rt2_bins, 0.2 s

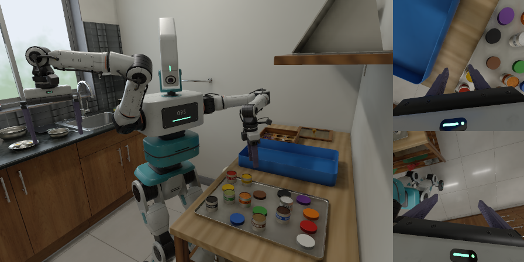R 139 -507 359, 0 0 -100, 0 -100 0, 128. L 385 249 101, 7 11 -99, 82 -58 0, 62. Base. Camera 1034 -586 614, -76 57 -32, 61 79 -3

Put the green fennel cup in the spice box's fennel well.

0 128 128 128 128 128 128 0 137 90 126 127 128 122 132 128 128 128
